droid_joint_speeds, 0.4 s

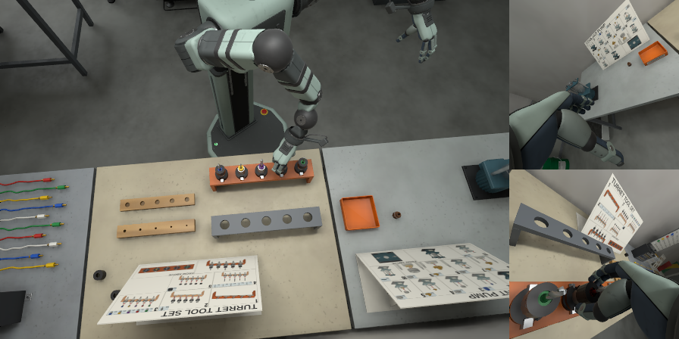R joints 128 -13 33 109 58 -22 87, 438 -153 146, 0 0 -100, 21 -98 0, 39, tips 12 14 105, 20 66 105, 5 65 105, -9 34 56. L joints 156 -14 -59 124 -56 -11 -15, 430 346 354, 0 0 -100, -100 0 0, 81, tips 13 10 103, 18 -89 104, 3 -89 105, -11 -90 102. Torso joints 758. Base. Camera 664 -446 1087, -27 20 -94, 60 80 0

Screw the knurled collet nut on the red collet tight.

[0.00, 0.00, 0.00, 0.00, 0.00, -0.01, 0.00, 0.67, 0.000, 0.013, 0.000, 0.000, -0.013, 0.000, 0.000, 0.001, -0.002, 0.000, 0.000, 0.000, 0.00, 0.00, 0.00, 0.00, 0.00, 0.00, 0.00, 0.00, 0.000, 0.000, 0.000, 0.000, 0.000, 0.000, 0.000, 0.000, 0.000, 0.000, 0.000, 0.000, 0.000, 0.000, 0.000, 0.000]
